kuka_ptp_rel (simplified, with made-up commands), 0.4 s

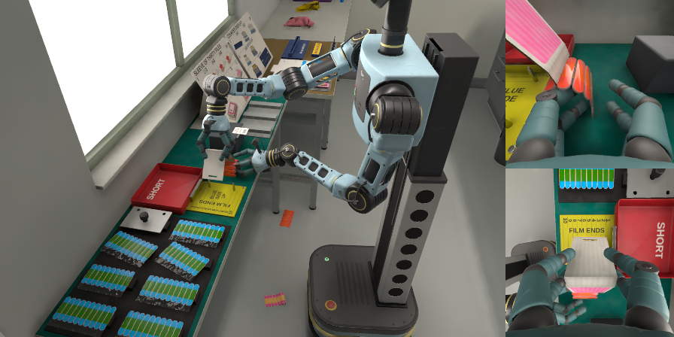R joints 61 -5 -43 59 49 -93 53, 566 59 953, 6 33 -94, 99 -16 0, 38, tips 18 -27 131, 19 27 131, -19 40 131, -19 -35 131. L joints 2 -2 -45 89 -55 -40 151, 518 -51 832, 92 -18 -35, -20 -98 0, 28, tips 19 34 131, 19 -11 131, -19 -11 131, -19 34 131. Torso joints 712. Base. Camera 335 1083 1675, 9 -79 -60, -100 -8 -3

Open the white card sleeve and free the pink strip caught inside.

R: PTP_REL {A1 -0.33, A2 0.08, A3 -0.09, A4 -0.10, A5 -0.12, A6 0.37, A7 -0.20}
R: GRIP(39.0)
L: PTP_REL {A1 1.84, A2 -0.95, A3 -0.67, A4 0.50, A5 8.96, A6 -3.22, A7 -8.17}
L: GRIP(30.0)
L: SET_index({index_x 0.0, index_y -0.9, index_z -0.1})
